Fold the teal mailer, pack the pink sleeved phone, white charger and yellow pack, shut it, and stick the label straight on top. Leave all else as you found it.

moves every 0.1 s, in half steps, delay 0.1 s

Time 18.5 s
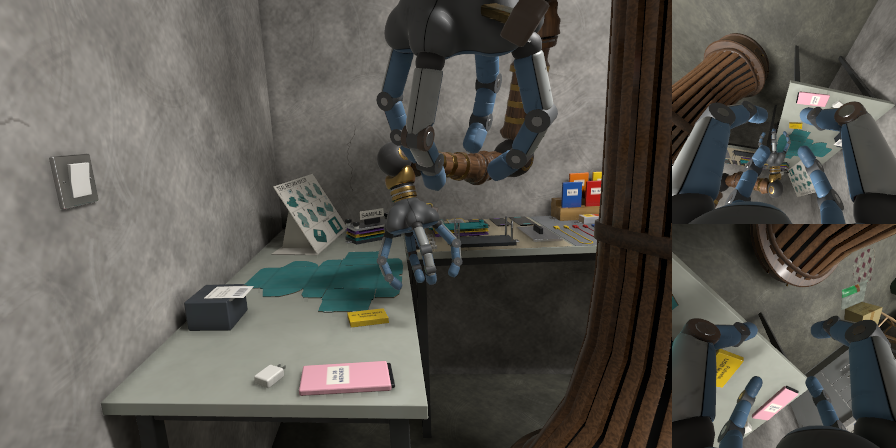C512 R544584472516593466500465406108t500437679i564500679m500564679r436500679e624528547 L531509359504593538437532429070t500545679i545500679m500455679r455500679e627442300

R502488466488508497500e509508462
R498488466488508497500e506508464
R496484466488508497500e503508462
R492482465488508497500e503506462
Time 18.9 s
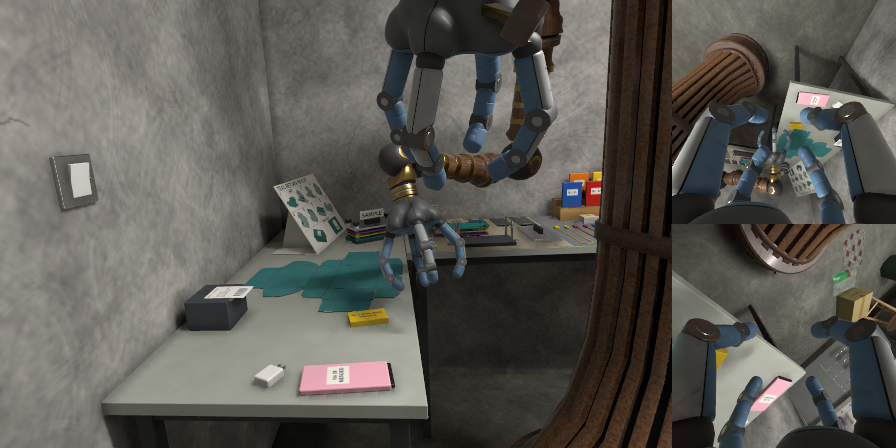C512 R543581465516589458494458409108t500437679i564500679m500564679r436500679e625529542 L531509359504593538437532429070t500545679i545500679m500455679r455500679e627442300

R488480465488510499500e501506462
R486478467486510499500e500506464
R484474467486508499500e496504464
R480472469488508501500e494504464
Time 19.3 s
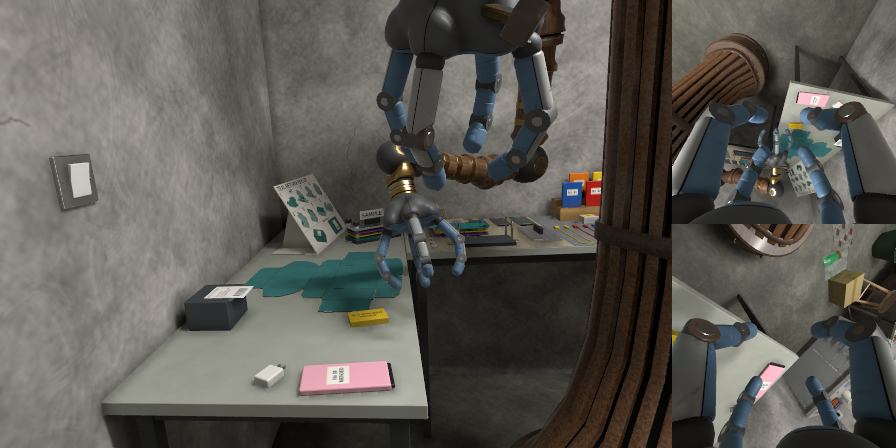C512 R540576455513584447487449415108t500437679i564500679m500564679r436500679e626531533 L531509359504593538437532429070t500545679i545500679m500455679r455500679e627442300

R474468468488510501500e491504461
R472466470486510501500e488504463
R470464470486510501500e486502465
R466462474488510503500e484500467
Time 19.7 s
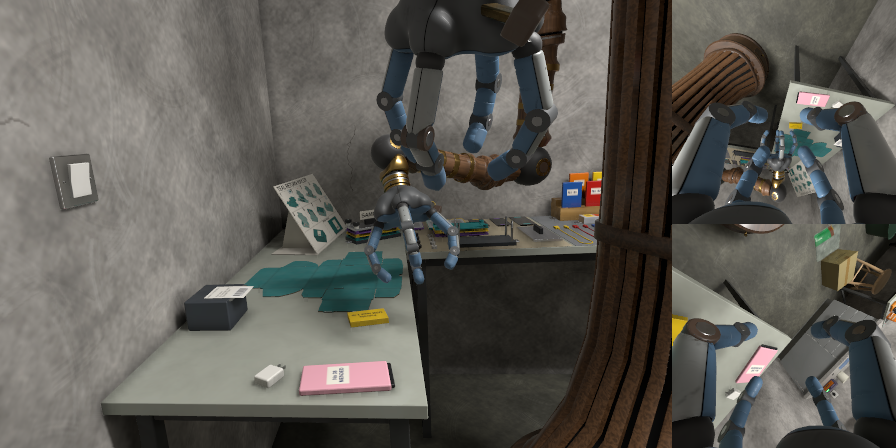C512 R533568448508578439481441422108t500437679i564500679m500564679r436500679e624531526 L531509359504593538437532429070t500545679i545500679m500455679r455500679e627442300

R462458475488508503500e480500467
R459458481486510503500e478500470
R457456483486510503500
R455454487488510505500
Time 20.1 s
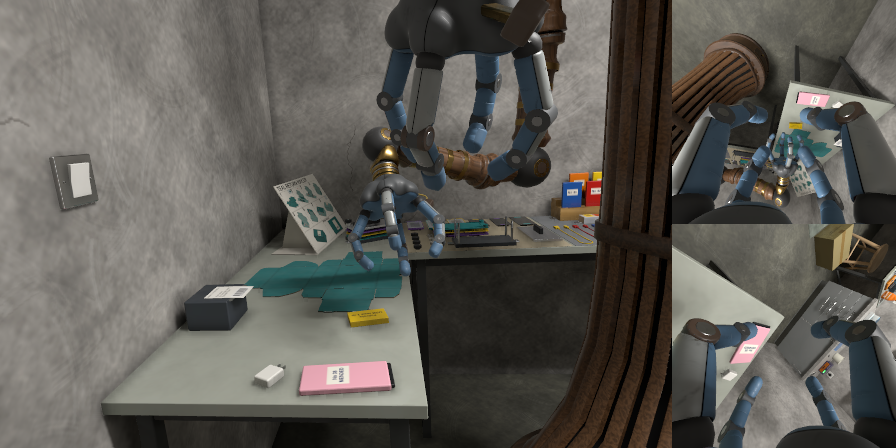C512 R525560443503573432477434428108t500437679i564500679m500564679r436500679e621531521 L531509359504593538437532429070t500545679i545500679m500455679r455500679e627442300

R453450489488510505500
R450448493490510505500
R448448497490510505500
R448446501489510507500e465494486
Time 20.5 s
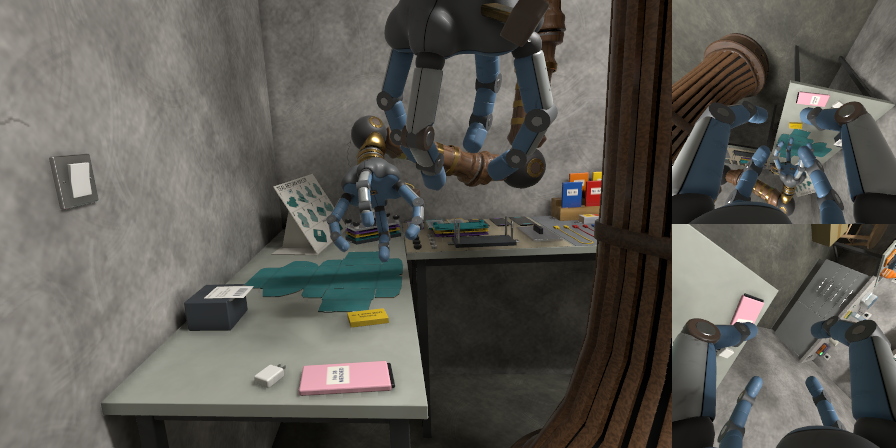C512 R512548440494566425475427437108t500437679i564500679m500564679r436500679e614531514 L531509359504593538437532429070t500545679i545500679m500455679r455500679e627442300

R448446504489510507500e462494493
R437438510487510507500e456492493
R435432514487512507500e452492493
R447442514490512505500e460492497
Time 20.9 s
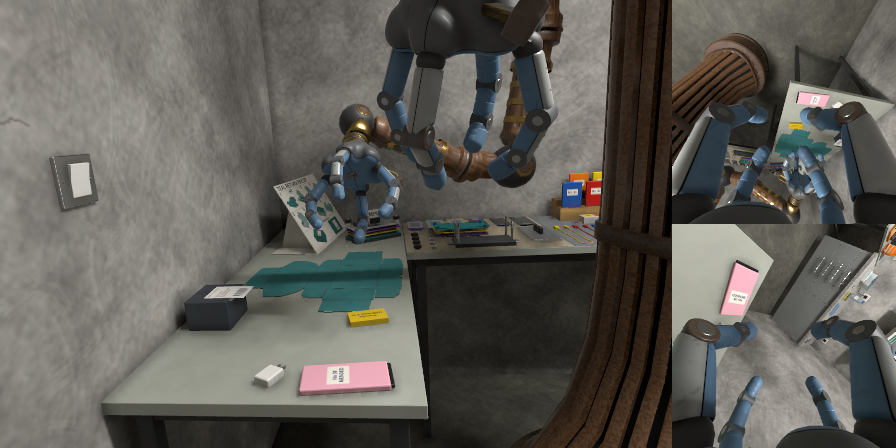C512 R500537440487561422474422444108t500437679i564500679m500564679r436500679e608530513 L531509359504593538437532429070t500545679i545500679m500455679r455500679e627442300

R457452513490510501500e466494500
R463454514490512497500e466492504
R469458512490512493500e469492508
R475464510489512489500e473492510
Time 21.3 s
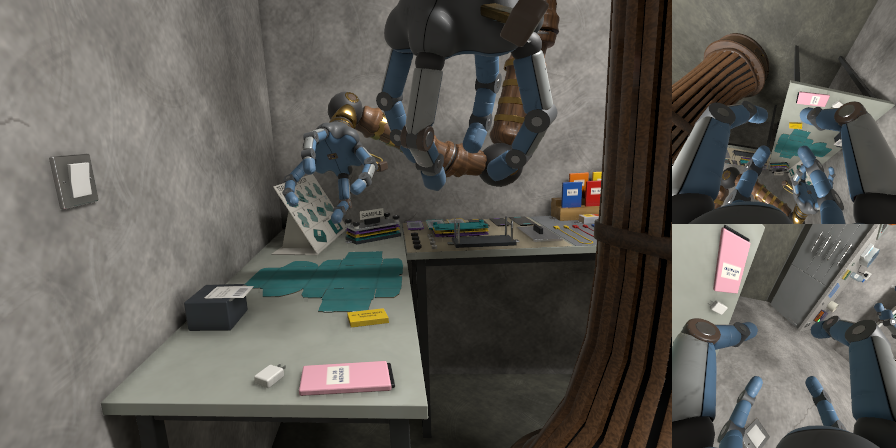C512 R490525443480555419468418452108t500437679i564500679m500564679r436500679e599528514 L531509359504593538437532429070t500545679i545500679m500455679r455500679e627442300

R482470507487514485500e477494510
R490476505487514481500e481496513
R496482502488514477500e485496515
R500486500486514473500e487496517
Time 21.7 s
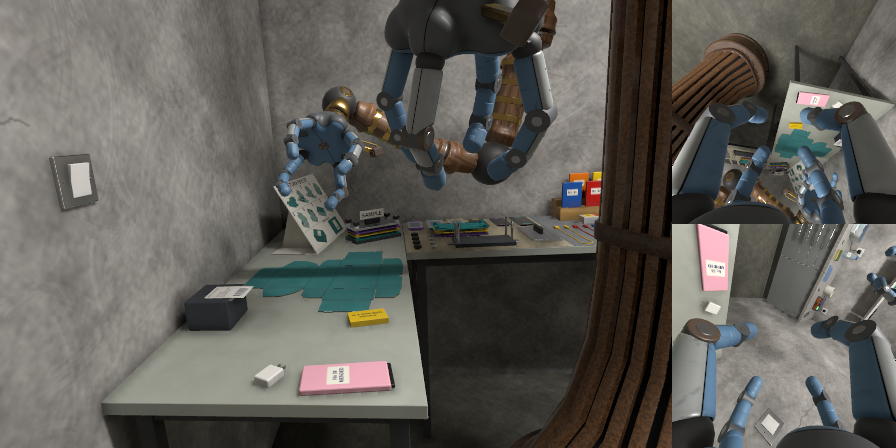C512 R487520443479551417454420463108t500437679i564500679m500564679r436500679e597527516 L531509359504593538437532429070t500545679i545500679m500455679r455500679e627442300

R504490498486512469500e489498517
R508492499486512467500e489498517
R508494497486512467500e493498518
R508496499486512467500e495498518
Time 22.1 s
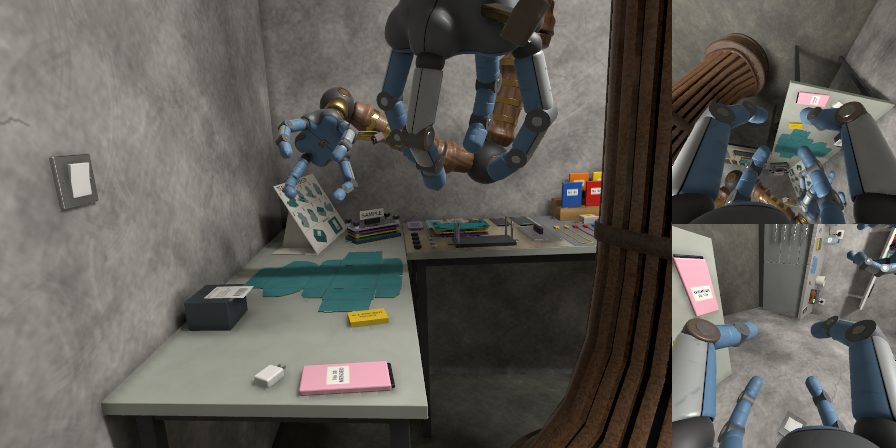C512 R488518442482547413430433478108t500437679i564500679m500564679r436500679e595527521 L531509359504593538437532429070t500545679i545500679m500455679r455500679e627442300

R510496501486512465500e495498520
R512496501488512465500e495498520
R512498499488512465500e495498520
R512498497490510465500e493496520
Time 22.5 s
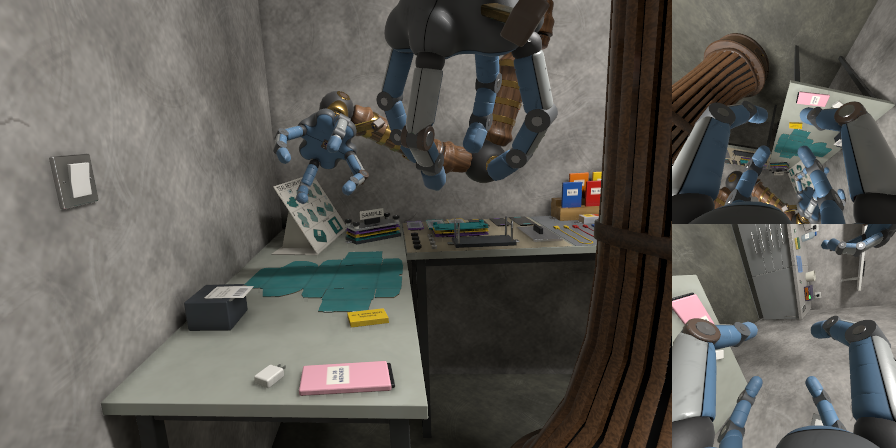C512 R490518441486543411412453491108t500437679i564500679m500564679r436500679e595527525 L531509359504593538437532429070t500545679i545500679m500455679r455500679e627442300

R514494497492508467500e488494523
R516488493494504472500e484494527
R519484489498500476500e474490530
R521478485503494486500e464484536
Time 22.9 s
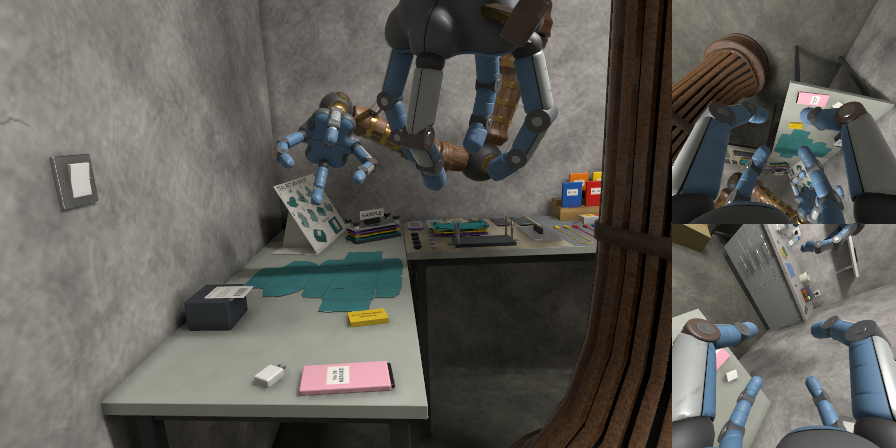C512 R493516439491542410404472497108t500437679i564500679m500564679r436500679e594526529 L531509359504593538437532429070t500545679i545500679m500455679r455500679e627442300

R525474482510486499500e453478543
R525476482515480511500e445472544
R523480486517476521500e443468542
R523484490516472527500e443466540
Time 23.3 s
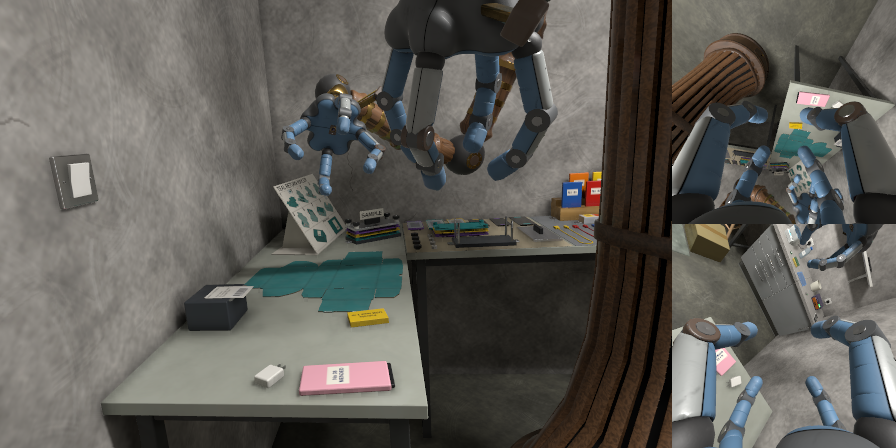C512 R499511434500551414407469481108t500437679i564500679m500564679r436500679e582520539 L531509359504593538437532429070t500545679i545500679m500455679r455500679e627442300

R520488493516472529500e445466538
R518490495516470531500e446464534
R518494497516468533500e448462533
R516498499516468533500e450460533
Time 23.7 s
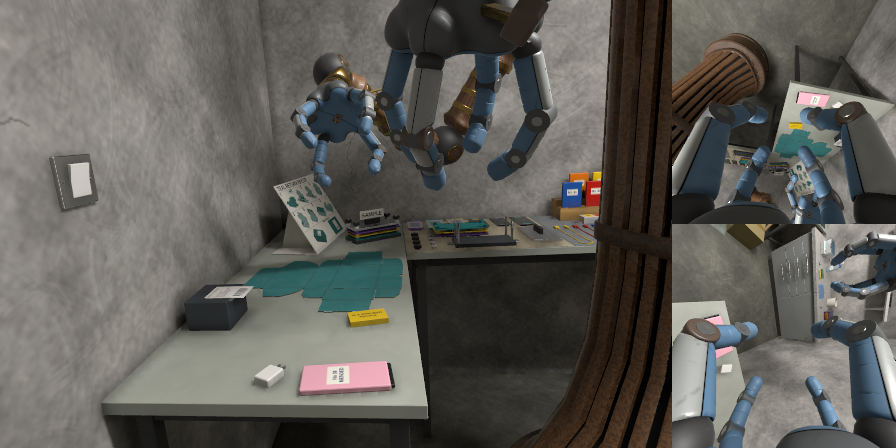C512 R502510433505561421421454460108t500437679i564500679m500564679r436500679e574515545 L531509359504593538437532429070t500545679i545500679m500455679r455500679e628442300

R516502503516468531500e452460531
R514504507514468529500e454460529
R513506511514466529500e456458527
R513508513514466529500e458456525
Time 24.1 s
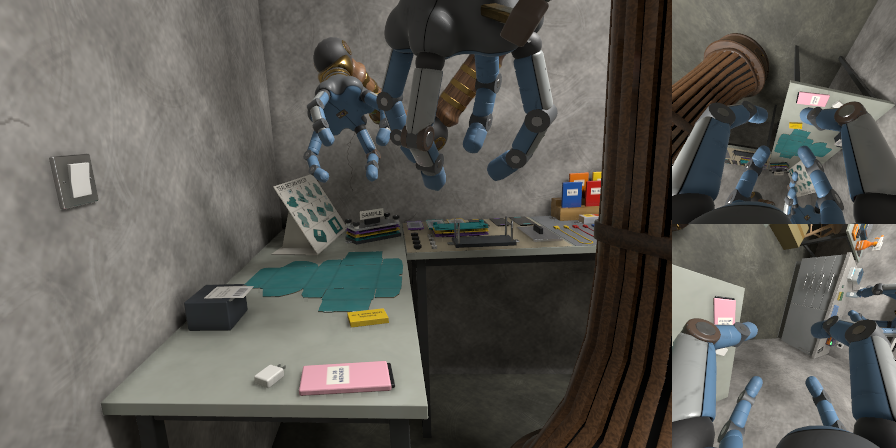C512 R506512434508573432450443434108t500437679i564500679m500564679r436500679e563505554 L531509359504593538437532429070t500545679i545500679m500455679r455500679e628442300

R513512515514468527500e460456523
R513514517516468523500e462458522
R511512519516468523500e463456520
R511514521515470521500e464456522
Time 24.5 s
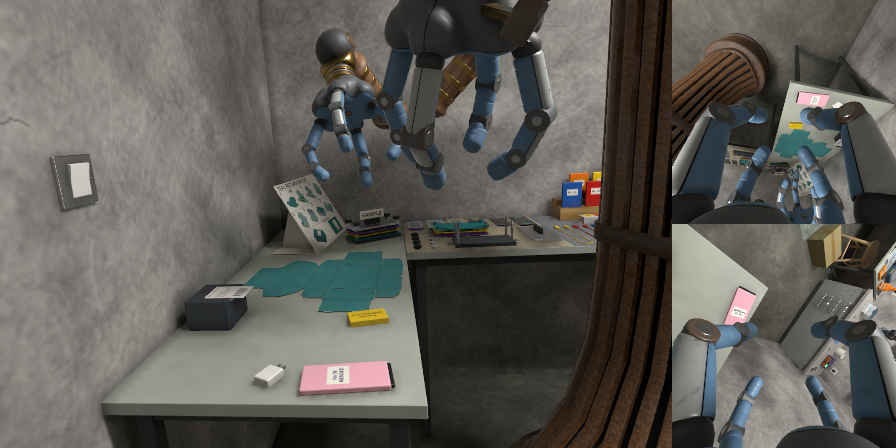C512 R508515437508581442477445420108t500437679i564500679m500564679r436500679e557498558 L531509359504593538437532429070t500545679i545500679m500455679r455500679e628442300

R508516525515470519500e469458520
R508514527515470519500e471458518
R508514527515470517500e471458518
R506514528515472515500e473460516
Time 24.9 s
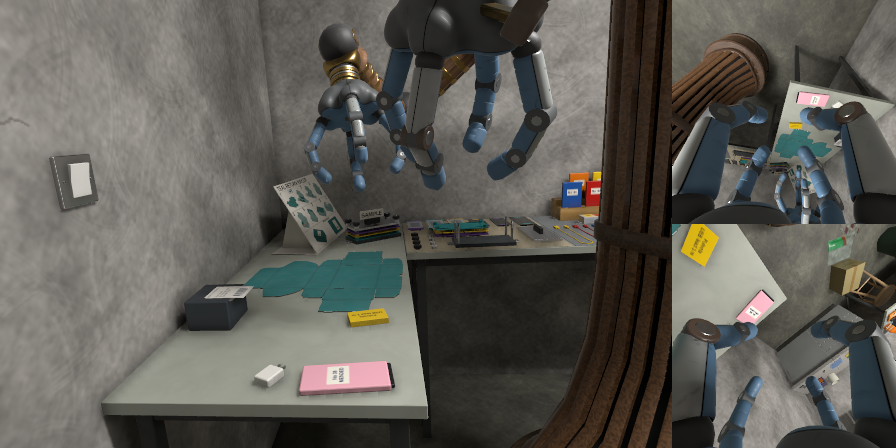C512 R509519443507589454508454412108t500437679i564500679m500564679r436500679e550487565 L531509359504593538437532429070t500545679i545500679m500455679r455500679e628442300

R506514530513474515500e475460514 L502498502
R506514530513474513500e477460514
R506514532513474511500e477460510
R504514532513474511500e479462509
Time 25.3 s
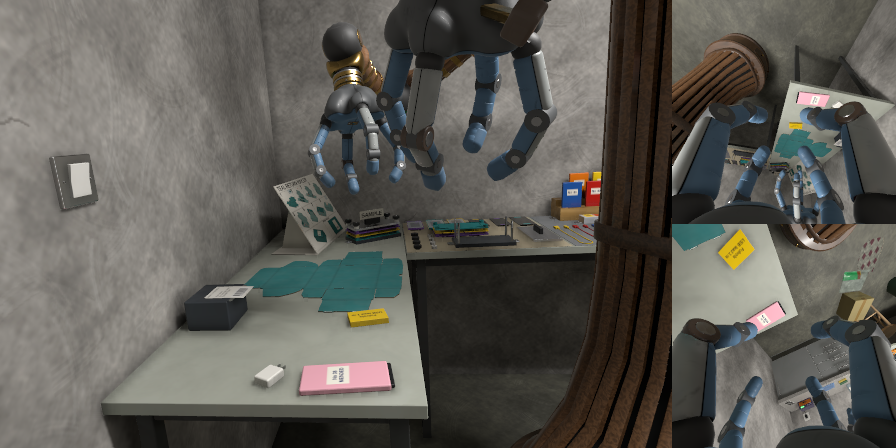C512 R510523450506594465530465411108t500437679i564500679m500564679r436500679e546478569 L531509359504593538437532429070t500545679i545500679m500455679r455500679e628442300

R504514532513476511500e481464509
R504512532513478509500e482466507
R504510532513478509500e484466507
R502510530512480507500e484466507
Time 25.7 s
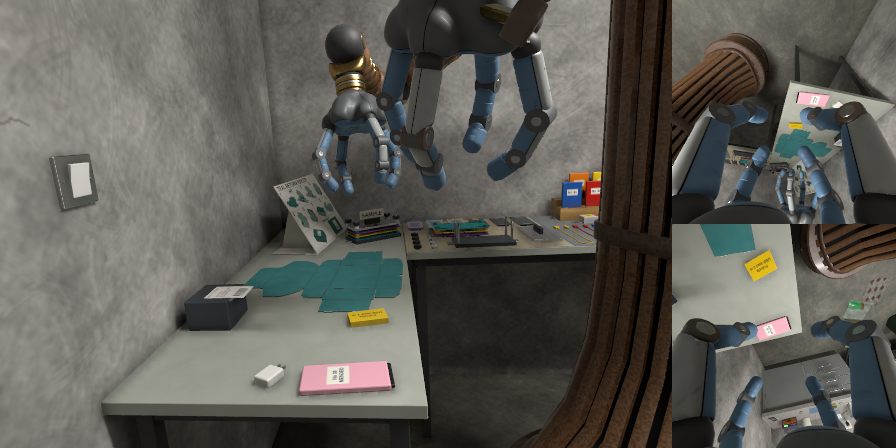C512 R510526456505597475546475415108t500437679i564500679m500564679r436500679e543473572 L531509359504593538437532429070t500545679i545500679m500455679r455500679e628442300

R502510532512480507500e485468507
R502510532512482505500e488472505
R502508530510484505500e488472503
R500508528510484505500e488474503
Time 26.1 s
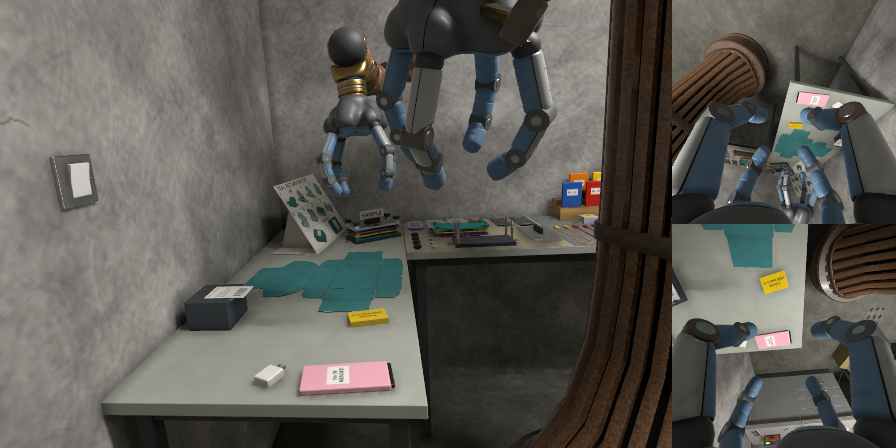C512 R510529463503599483559485421108t500437679i564500679m500564679r436500679e541466574 L531509359504593538437532429070t500545679i545500679m500455679r455500679e628442300

R500506528510484505500e490478501
R502504528510486503500e490476501
R502504526508488503500e490476499
R500506524508488503500
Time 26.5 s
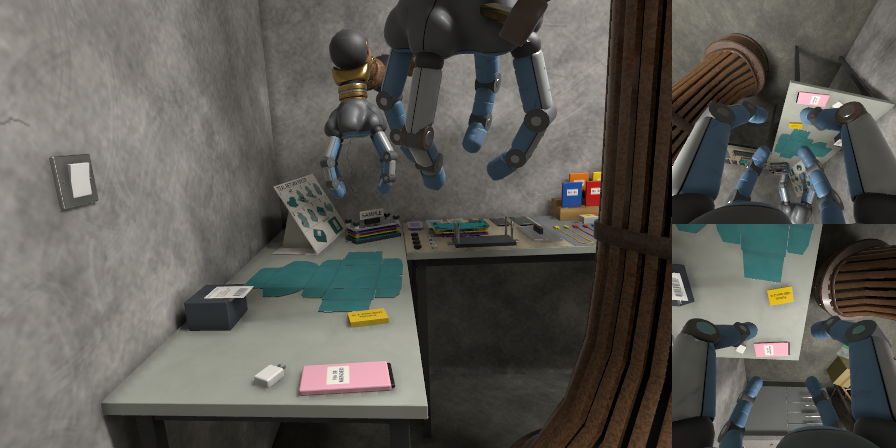C512 R510530470501600492570493428108t500437679i564500679m500564679r436500679e539459576 L531509359504593538437532429070t500545679i545500679m500455679r455500679e628442300

R501504522508488503500
R503502520506490500500
R501502518506492500500e492484499
R501502516506494502500e492482499
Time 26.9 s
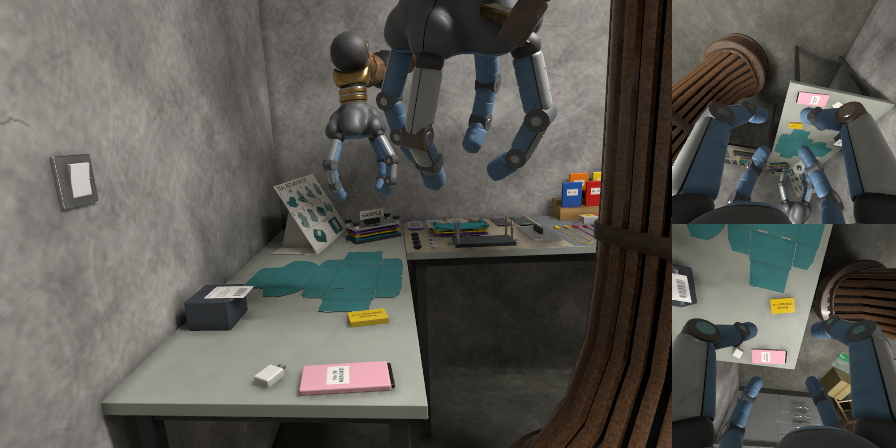C512 R510531475501600497575497434108t500437679i564500679m500564679r436500679e538456577 L531509359504593538437532429070t500545679i545500679m500455679r455500679e628442300

R501500514504494502500e494488498
R501500512504494500500e494490498
R503502510502496500500
R501500508502498500500
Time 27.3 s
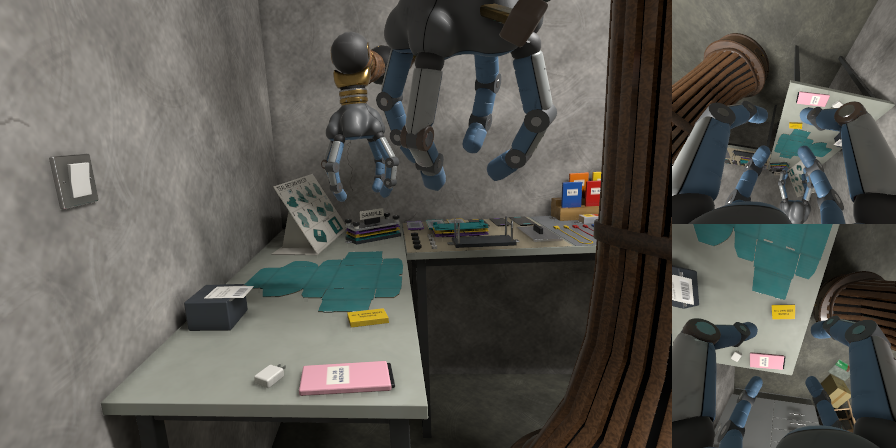C512 R510532477500600499578499437108t500437679i564500679m500564679r436500679e538454578 L531509359504593538437532429070t500545679i545500679m500455679r455500679e628442300

R502500506502498500500
hold
hold
hold
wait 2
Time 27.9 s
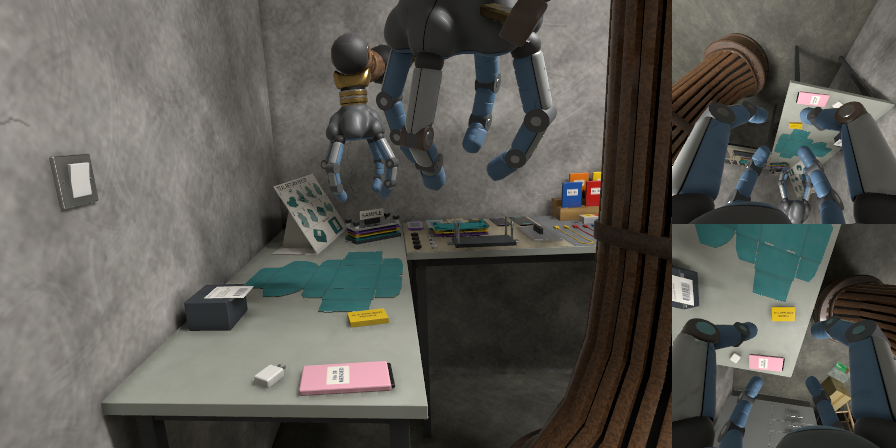C512 R510532478500600500578500438108t500437679i564500679m500564679r436500679e538453578 L531509359504593538437532429070t500545679i545500679m500455679r455500679e628442300

R502498504
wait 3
R502500502 L502500502
R502506502e498508496 L502506502e490502501
R502516502e496518496 L502516502e492512501
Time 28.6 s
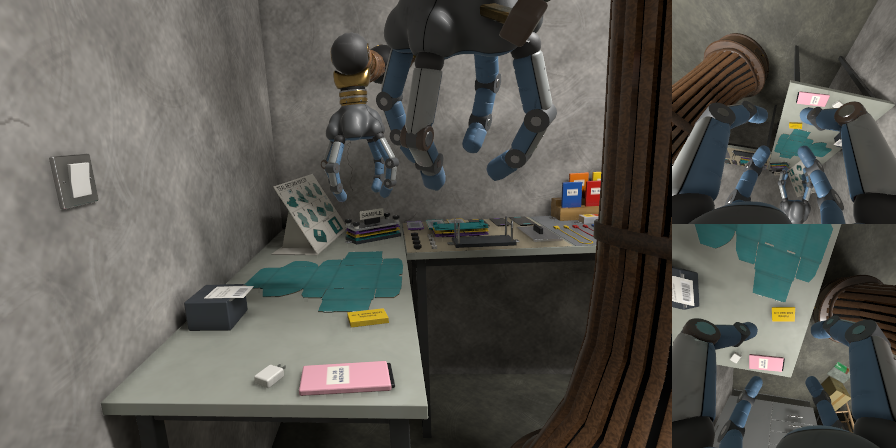C512 R510532478500600500578500438108t500437679i564500679m500564679r436500679e538453578 L531509359504593538437532429070t500545679i545500679m500455679r455500679e628442300

R502526500e496528496 L502524500e492528501
R502534500e496536496 L502532500e492538503
R502542500e498542496 L502542502e492544503
R502550502e500548496 L504550502e494550504
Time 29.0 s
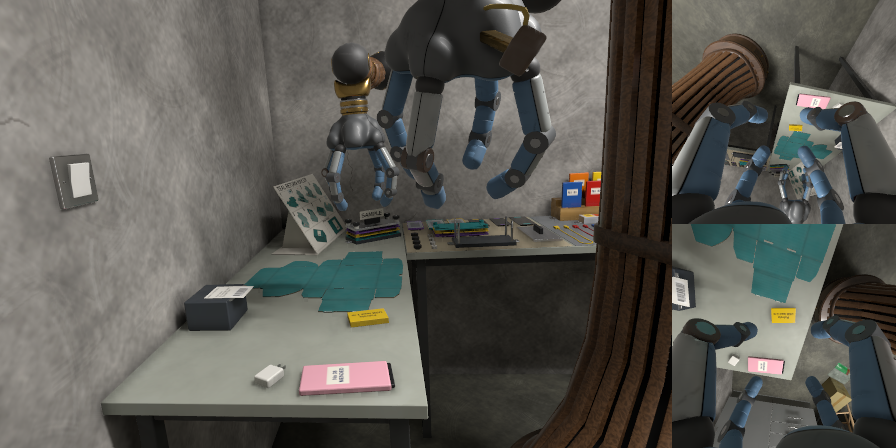C512 R510539478500600500578500438108t500437679i564500679m500564679r436500679e538461578 L531516359504593538437532429070t500545679i545500679m500455679r455500679e627450300

R502550502e500548496 L504550502e494550504
R502542502e498544496 L502542502e492544503
R502538502e498542496 L502538502e492542503
R502536502e498538496 L502536500e492540503
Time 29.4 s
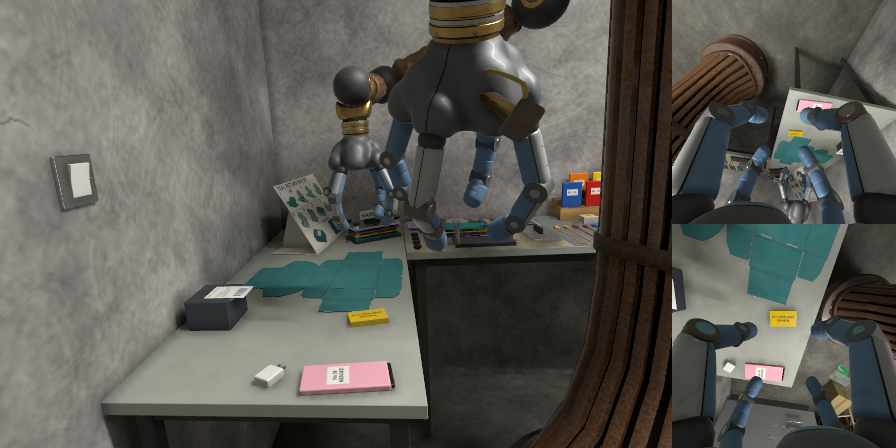C512 R510549478500600500578500438108t500437679i564500679m500564679r436500679e538469578 L531526359504593538437532429070t500545679i545500679m500455679r455500679e627458300

R502534500e496536496 L502534500e492536503
R502534500e496536496 L502532502e492536501
R502538502e498540496 L502536502e492540503
R502536502e498540496 L502536502e492540503
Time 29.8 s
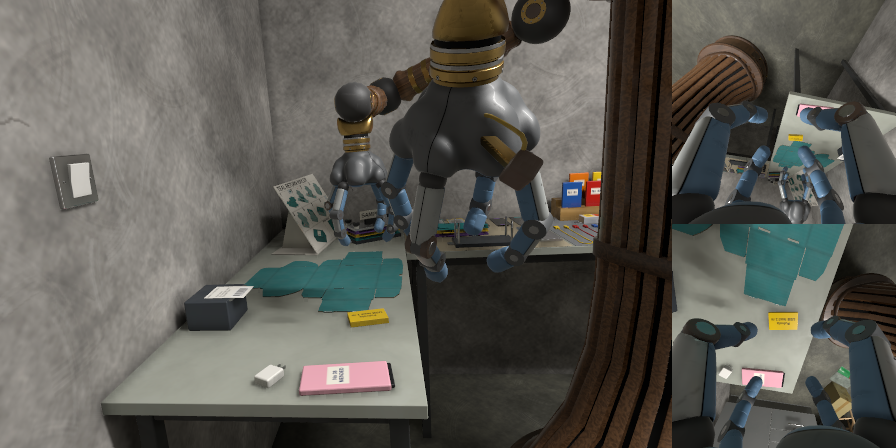C512 R510557478500600500578500438108t500437679i564500679m500564679r436500679e538477578 L531534359504593538437532429070t500545679i545500679m500455679r455500679e627466300

R502536502e498538496 L502536502e492540501
R502538500e496540496 L504538502e492540503
R502536500e498540496 L504536500e494540502
R502534502e498538496 L502534500e492538501
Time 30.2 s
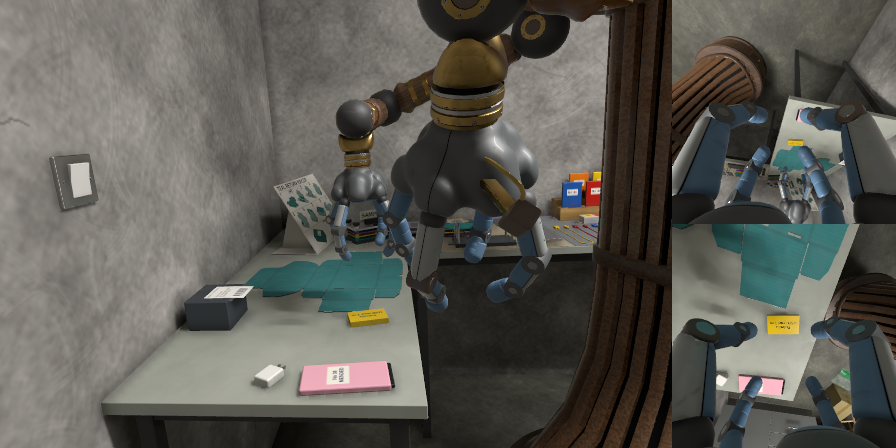C512 R510566478500600500578500438108t500437679i564500679m500564679r436500679e538486578 L531543359504593538437532429070t500545679i545500679m500455679r455500679e627475300

R502536502e498538496 L502536502e492540503
R502536502e498538496 L502534502e492538503
R502534500e498538496 L502534502e492536503
R502532500e496534496 L502532500e492536501
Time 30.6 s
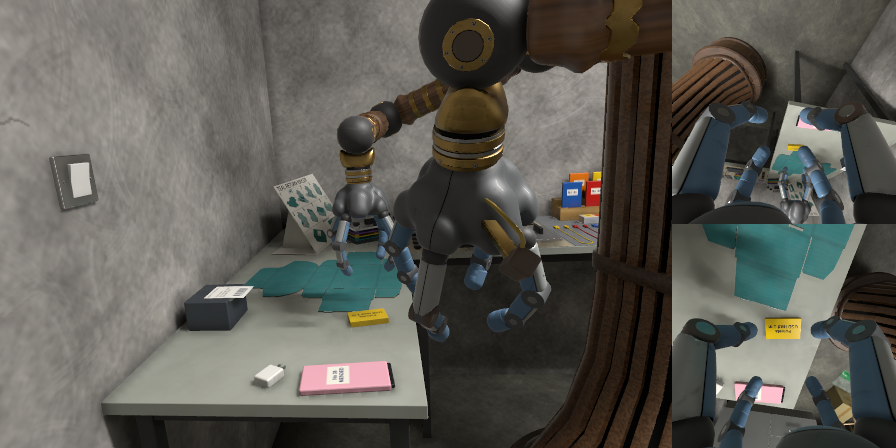C512 R510574478500600500578500438108t500437679i564500679m500564679r436500679e538494578 L531551359504593538437532429070t500545679i545500679m500455679r455500679e627483300

R502536502e496538496 L502536500e492540501
R502542502e498544496 L502540502e492544503
R502540500e498542496 L502538502e492542503
R502534500e498538496 L502534502e494538502
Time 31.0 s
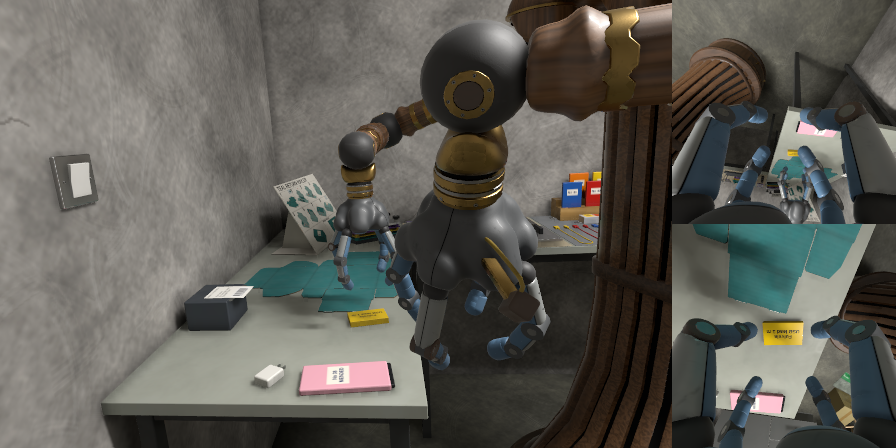C512 R510583478500600500578500438108t500437679i564500679m500564679r436500679e538503578 L531560359504593538437532429070t500545679i545500679m500455679r455500679e627491300

R502528502e496534498 L502530500e494534502
R502520502e496530498 L502522500e492528501
R502512502 L502510502e494518502
R502504500
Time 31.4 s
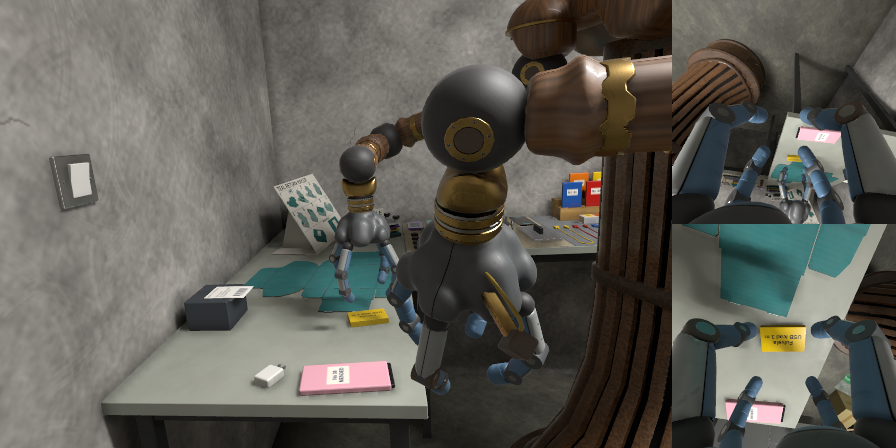C512 R510589478500600500578500438108t500437679i564500679m500564679r436500679e538510578 L531566359504593538437532429070t500545679i545500679m500455679r455500679e627499300

hold
hold
R502500502
hold
R500514502
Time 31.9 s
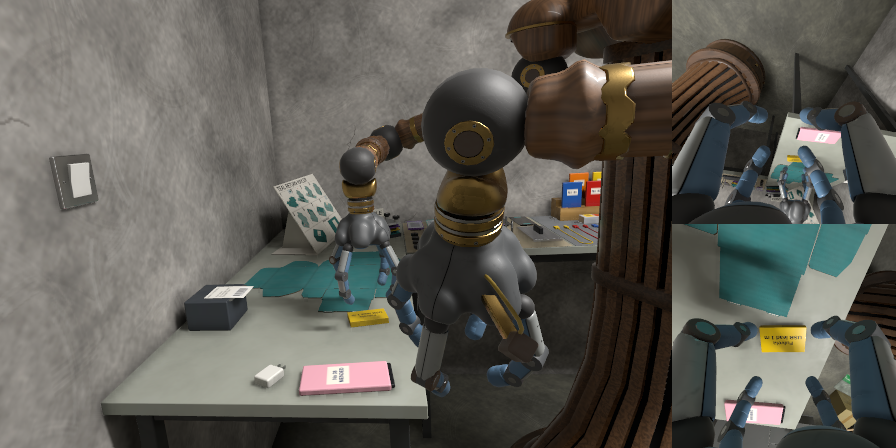C512 R510590478500600500578500438108t500437679i564500679m500564679r436500679e538511578 L531567359504593538437532429070t500545679i545500679m500455679r455500679e627499300

R500546502
R500564502
R500556502
R500542502t500505500i495500500m500495500r505500500
